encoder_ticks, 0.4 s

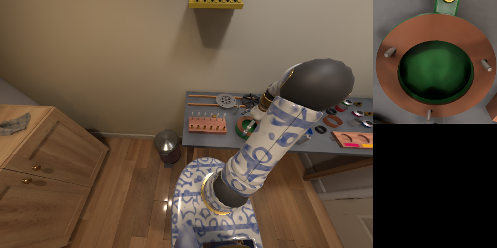R joints 38 22 2 112 -1 45 -110, 398 -254 65, 1 -1 -100, 27 96 -1, 142, tips 0 -86 145, 75 43 145, -74 43 144. Torso joints 537. Base. Camera 11 147 672, 56 -3 -83, -5 -100 0
2483,2302,2067,3323,2033,2557,797,142,0,-86,145,75,43,145,-74,43,144,537,0,0,2048

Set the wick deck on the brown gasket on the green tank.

2484,2267,2069,3301,2035,2615,795,142,0,-86,145,74,43,145,-74,42,144,537,0,0,2048
